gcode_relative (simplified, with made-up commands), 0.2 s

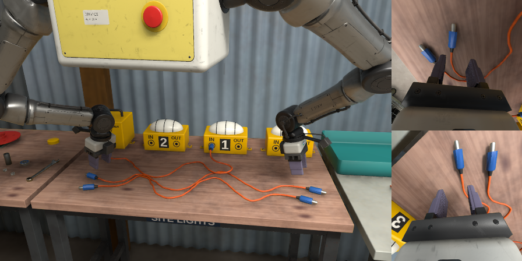R 410 -321 73, -3 -23 -97, -98 19 -2, 44. L 260 348 76, 7 23 -97, 96 -27 1, 44. Base. Camera -588 -300 589, 88 30 -37, 31 -95 -2

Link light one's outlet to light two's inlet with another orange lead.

T1 G91 G1 X-1.6 Y-3.5 Z-0.4
T2 G91 G1 X-2.3 Y-1.6 Z0.0
